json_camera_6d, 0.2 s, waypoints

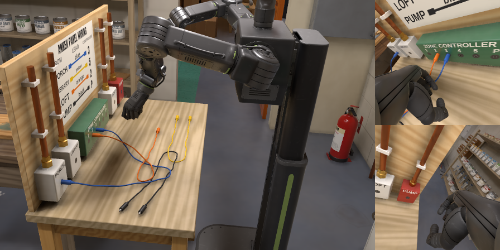R -138 -311 1605, -11 92 38, -81 -31 50, 12, tips 14 22 90, 14 57 92, 5 36 62, -8 33 56, -18 33 50. L -205 -29 1361, -5 74 67, 71 -45 55, 10, tips 14 -24 90, 14 -55 91, 5 -36 62, -8 -34 55, -18 -33 50. Base. Camera 735, 4 -88 -47
{"right": {"position": [-0.138, -0.311, 1.605], "rotation": [-0.573, 0.255, -0.779, -0.812, -0.306, 0.497], "gripper": 0.012, "thumb": [0.014, 0.022, 0.090], "index": [0.014, 0.057, 0.092], "middle": [0.005, 0.036, 0.062], "ring": [-0.008, 0.033, 0.056], "little": [-0.018, 0.033, 0.050]}, "left": {"position": [-0.205, -0.029, 1.361], "rotation": [-0.707, -0.498, 0.502, 0.706, -0.451, 0.547], "gripper": 0.010, "thumb": [0.014, -0.024, 0.090], "index": [0.014, -0.055, 0.091], "middle": [0.005, -0.036, 0.062], "ring": [-0.008, -0.034, 0.055], "little": [-0.018, -0.033, 0.050]}, "base": [0.000, 0.000, 0.000]}

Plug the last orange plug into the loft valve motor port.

{"right": {"position": [-0.138, -0.311, 1.605], "rotation": [-0.580, 0.251, -0.775, -0.807, -0.305, 0.506], "gripper": 0.012, "thumb": [0.014, 0.022, 0.090], "index": [0.014, 0.058, 0.092], "middle": [0.005, 0.036, 0.062], "ring": [-0.008, 0.033, 0.056], "little": [-0.018, 0.033, 0.050]}, "left": {"position": [-0.161, -0.044, 1.394], "rotation": [-0.429, -0.581, 0.691, 0.903, -0.259, 0.342], "gripper": 0.010, "thumb": [0.014, -0.024, 0.090], "index": [0.014, -0.055, 0.091], "middle": [0.005, -0.036, 0.062], "ring": [-0.008, -0.034, 0.056], "little": [-0.018, -0.033, 0.049]}, "base": [0.000, 0.000, 0.000]}
